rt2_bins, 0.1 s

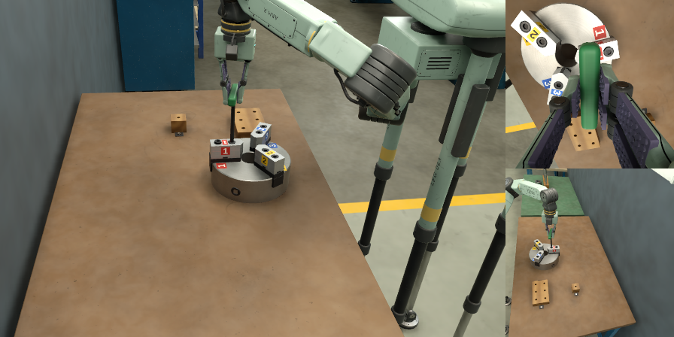R 596 -3 1061, 0 0 -100, 97 -24 0, 17. Base. Camera 745 1013 1544, -16 -82 -55, -99 16 5

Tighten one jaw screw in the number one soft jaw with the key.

0 128 129 128 128 128 83 255 128 128 128
